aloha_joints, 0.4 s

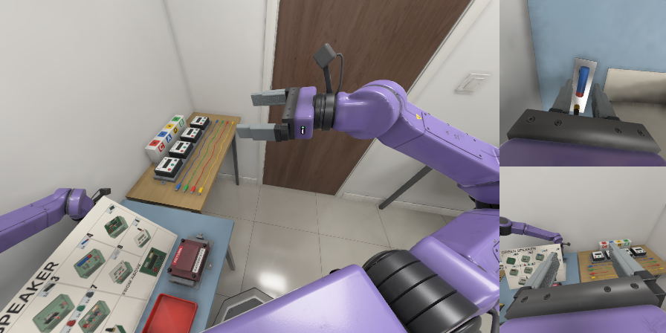R joints 163 87 52 138 106 37 -14, 420 -131 512, 59 78 -21, 81 -57 14, 94. L joints 105 53 43 81 88 68 -34, 542 399 49, 0 0 -100, -56 -83 0, 37. Torso joints 832. Base. Head -19 48. Camera 125 -26 696, 63 -22 -74, -33 -95 0
[1.836, 0.927, 0.755, 1.406, 1.539, 1.195, -0.598, 0.39, 2.836, 1.514, 0.907, 2.412, 1.845, 0.641, -0.242, 1.00, 0.832, 0.000, 0.000, 0.000, -0.332, 0.837]

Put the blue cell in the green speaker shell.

[1.765, 0.901, 0.765, 1.365, 1.550, 1.135, -0.587, 0.39, 2.837, 1.515, 0.907, 2.412, 1.845, 0.641, -0.242, 1.00, 0.832, 0.000, 0.000, 0.001, -0.332, 0.837]
